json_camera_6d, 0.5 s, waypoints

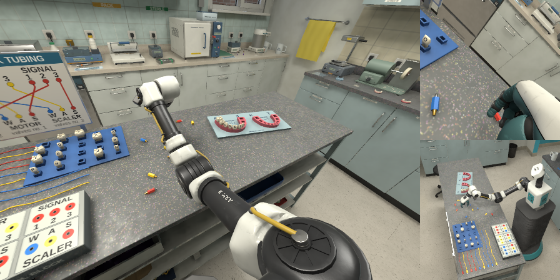R -230 -78 732, -5 76 65, -62 -53 58, 25, tips 15 19 124, 15 74 125, 7 44 74, -10 40 66, -22 39 60. Base. Head -46 35. Camera 1385, 7 -77 -63
{"arm": {"position": [-0.230, -0.078, 0.732], "rotation": [-0.785, 0.374, -0.495, -0.618, -0.532, 0.579], "gripper": 0.025, "thumb": [0.015, 0.019, 0.124], "index": [0.015, 0.074, 0.125], "middle": [0.007, 0.044, 0.074], "ring": [-0.010, 0.040, 0.066], "little": [-0.022, 0.039, 0.060]}, "base": [0.000, 0.000, 0.000], "head": [-0.799, 0.618]}

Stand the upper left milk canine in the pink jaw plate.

{"arm": {"position": [-0.409, -0.030, 0.680], "rotation": [-0.863, 0.276, -0.423, -0.502, -0.571, 0.650], "gripper": 0.025, "thumb": [0.015, 0.018, 0.124], "index": [0.015, 0.075, 0.126], "middle": [0.007, 0.044, 0.074], "ring": [-0.010, 0.041, 0.065], "little": [-0.022, 0.039, 0.060]}, "base": [0.000, 0.000, 0.000], "head": [-0.799, 0.618]}
